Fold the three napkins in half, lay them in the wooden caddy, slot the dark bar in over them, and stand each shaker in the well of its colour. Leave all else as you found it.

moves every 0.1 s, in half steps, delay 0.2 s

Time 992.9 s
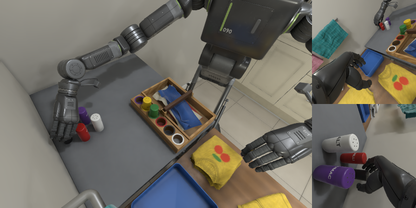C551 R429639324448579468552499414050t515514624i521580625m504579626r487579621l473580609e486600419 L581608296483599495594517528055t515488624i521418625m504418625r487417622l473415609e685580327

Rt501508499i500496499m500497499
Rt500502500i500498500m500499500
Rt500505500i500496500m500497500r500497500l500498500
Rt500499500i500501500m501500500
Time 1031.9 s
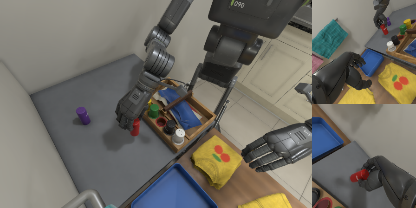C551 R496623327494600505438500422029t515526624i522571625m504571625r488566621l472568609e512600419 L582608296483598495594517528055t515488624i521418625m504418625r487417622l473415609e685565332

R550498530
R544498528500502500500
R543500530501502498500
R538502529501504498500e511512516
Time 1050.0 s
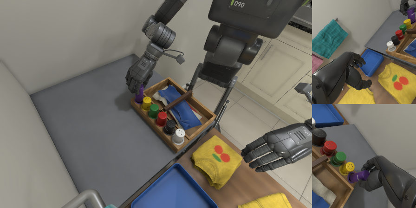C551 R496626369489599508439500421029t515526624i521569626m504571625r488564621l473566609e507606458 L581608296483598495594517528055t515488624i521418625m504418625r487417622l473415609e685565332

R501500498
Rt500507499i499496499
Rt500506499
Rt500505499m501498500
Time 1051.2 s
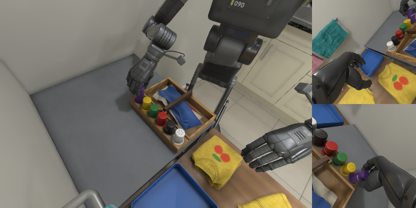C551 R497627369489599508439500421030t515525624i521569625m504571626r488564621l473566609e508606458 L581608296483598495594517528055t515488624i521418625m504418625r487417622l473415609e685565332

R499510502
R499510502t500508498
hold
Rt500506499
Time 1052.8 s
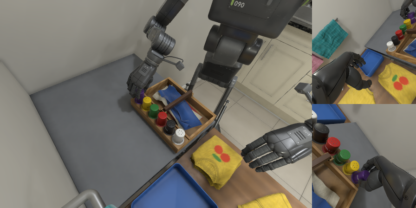C551 R497633369489599508439500421029t515526624i521569626m504571626r488564621l473566609e509607460 L581608296483598495594517528055t515488624i521418625m504418625r487417622l473415609e685565332

R501508503t500505499i500496499m500497499
Rt500504499i500497499
Rt500504499m500498499
hold
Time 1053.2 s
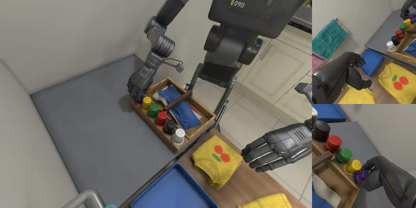C551 R497635369489599508439500421029t515526624i521569626m504571626r488564621l473566609e510607460 L581608296483598495594517528055t515488624i521418625m504418625r487417622l473415609e685565332

Rt501507499
Rt501510498i499496499m500497499
Rt501508498
Rt500502500i500498500m500499500
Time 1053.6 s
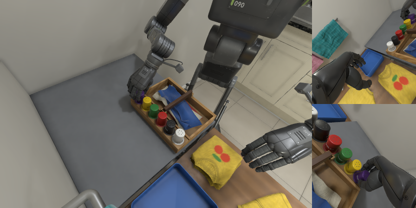C551 R497635369489599508439500421030t515525624i522569625m504571625r488564621l473566609e510607460 L581608296483598495594517528055t515488624i521418625m504418625r487417622l473415609e685565332

Rt500499500i501500500m500501500
Rt500498500i501501500r500502500l500502500
Rt500498500i500502500m500502500r500503500l500503500
Rt500497500i500503500m500503500r500503500l500503500
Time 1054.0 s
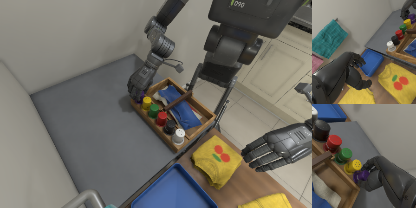C551 R497635369489599508439500421031t515524624i522570625m504572626r488564621l473566609e510607460 L581608296483598495594517528055t515488624i521418625m504418625r487417622l473415609e685565332

Rt500495500i500504500m500504500r500505500l500505500
Rm500502500r500509500l500509500
Ri499502500
hold
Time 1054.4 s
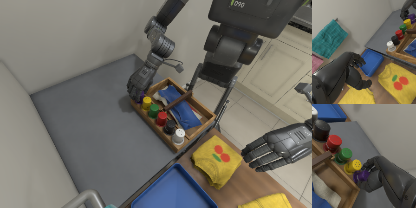C551 R497635369489599508439500421039t515520624i522574625m504576626r488569621l473572609e510607460 L581608296483598495594517528055t515488624i521418625m504418625r487417622l473415609e685565332

Rt500498500i499502500m500501500r500503500l500503500
Rt500497500i500503500m500502500r500503500l500503500
R499496502
hold
hold
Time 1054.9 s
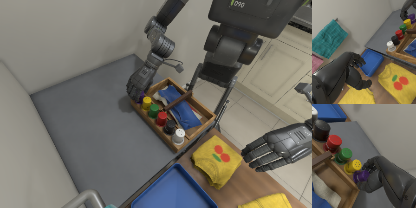C551 R497635369489599508439500421044t515517624i521576625m504577626r487577621l473579609e510607460 L581608296483598495594517528055t515488624i521418625m504418625r487417622l473415609e685565332

hold
R502494501
R502486501t500499500i500501500r500501500
R502478501
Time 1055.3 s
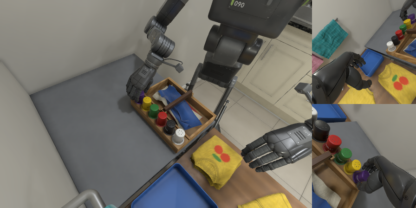C551 R497635369489599508439500421046t515516624i521578625m504578626r487578621l473580609e510607460 L581608296483598495594517528055t515488624i521418625m504418625r487417622l473415609e685565332

R499474502t500498500i500501500m500501500r500501500l500501500
R499470502t500499500i500501500r500501500
R500468500t500498500i500502500m500503500r500502500l499503500
R501466498i500502500
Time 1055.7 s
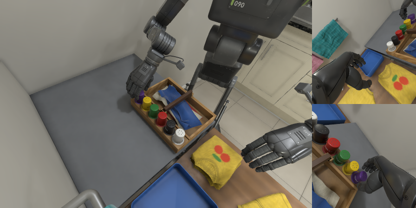C551 R497631369489599508439500421048t515515624i521578625m504578626r487579621l473581609e509607459 L581608296483598495594517528055t515488624i521418625m504418625r487417622l473415609e685565332

R502466497499498502500t500498500i500502500r500502500l500502500
R503464495496498502500t500497500i500503500m500503500r500503500l500503500
R503464492492500505500m500502500l500502500
R505466489491500504500t500495500i500505500m500505500r500505500l500504500e493496488
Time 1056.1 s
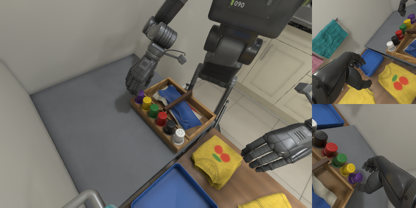C551 R497625368488599508439499420053t515513624i521581625m504581626r487581621l472584609e508606457 L581608296483598495594517528055t515488624i521418625m504418625r487417622l473415609e685565332

R506470487490500505500t500498500i500502500m500502500r500502500l500501500
R505472484490500505500t500495500i500505500m500505500r500505500l501502500
R504476486491500504500t500498500i500502500m500502500r500502500l500502500
R503480488491500504500t500495500i500505500m500505500r500505500l500504499
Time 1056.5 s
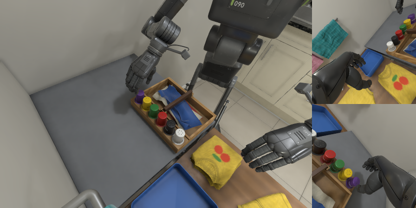C551 R498618365485599501440492421061t515509624i521585625m504585626r487585621l472587609e507606455 L581608296483599495594517528055t515488624i521418625m504418625r487417622l473415609e685565332

R503486492493500503500l500503499
R502490497496500502500
hold
hold
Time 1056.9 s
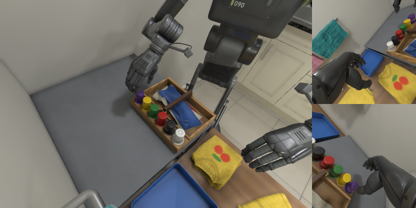C551 R499615362483598496440487421070t514504624i521590626m504590626r487590621l473592608e507606453 L581608296483598495594517528055t515488624i521418625m504418625r487417622l473415609e685565332

hold
B497502500
B489507500
B478514500
R508494505 B467522500
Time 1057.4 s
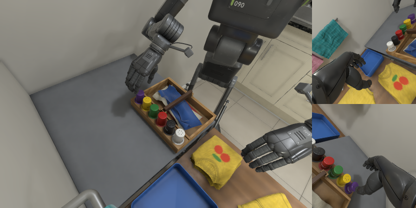C551 R499615362483598496440486421071t514504624i521590625m504590626r487591621l473592608e508606453 L582608296484599495594517528055t515488624i521418625m504418625r487417622l473415609e685565332

B458527500
B453531500
B450533500
B450533500
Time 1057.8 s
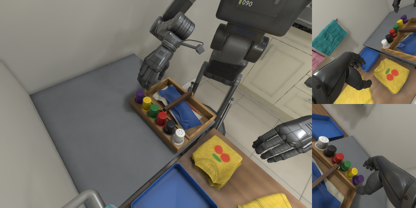C551 R513615370483598496440486421071t514504624i521590625m504590626r487591621l473592608e522606461 L595608304484599495594517528055t515488624i521418625m504418625r487417622l473415609e700564340

B453530500
B459527500
B466522500
B477515500
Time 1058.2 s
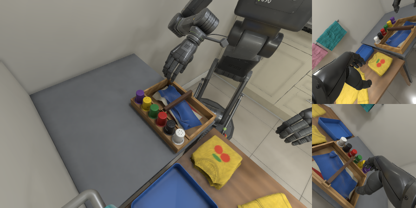C551 R536614383482598496440486421071t514504624i521590625m504590626r487591621l473592608e544606473 L619608316483598495594518528055t515488624i521418625m504418625r487417622l473415609e722565352

B488507500
hold
hold
hold
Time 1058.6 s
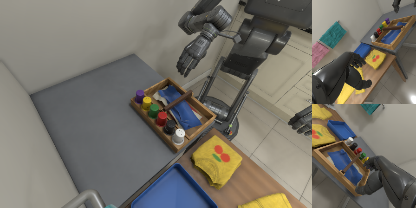C551 R548614390482598496440486421071t514504624i521590625m504590626r487591621l473592608e556606480 L631607323483598495594518528055t515488624i521418625m504418625r487417622l473415609e733565358

hold
hold
hold
hold
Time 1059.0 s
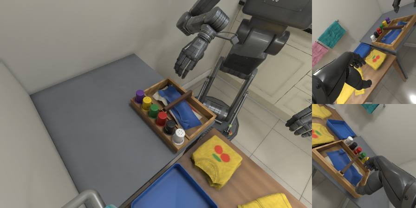C551 R546615388483598496440486421071t514504624i521590625m504590626r487591621l473592608e555606479 L629608322484599495594517528055t515488624i521418625m504418625r487417622l473415609e733565358

hold
hold
hold
hold
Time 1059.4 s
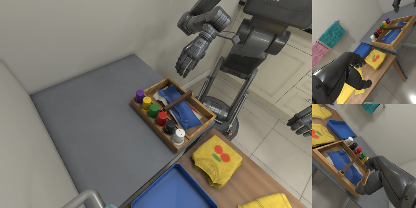C551 R547615389483598496440486421071t514504624i521590625m504590626r487591621l473592608e556606479 L630608322483598495594517528055t515488624i521418625m504418625r487417622l473415609e733565358

hold
hold
hold
hold
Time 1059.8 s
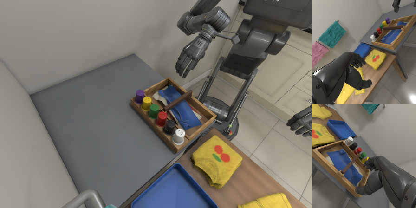C551 R547615389483598496440486421071t514504624i521590625m504590626r487591621l473592608e555606479 L630608322483598495594517528055t515488624i521418625m504418625r487417622l473415609e733565358

hold
hold
hold
hold
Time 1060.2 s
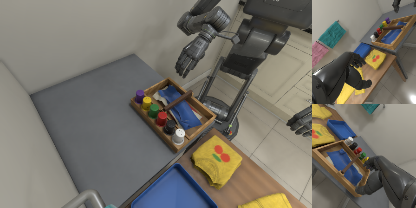C551 R547615389483598496440486421071t514504624i521590625m504590626r487591621l473592608e555606479 L630608322483598495594517528055t515488624i521418625m504418625r487417622l473415609e733565358

hold
hold
hold
hold
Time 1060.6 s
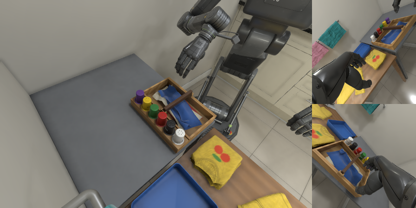C551 R547615389483598496440486421071t514504624i521590625m504590626r487591621l473592608e555606479 L630608322483598495594517528055t515488624i521418625m504418625r487417622l473415609e733565358

done
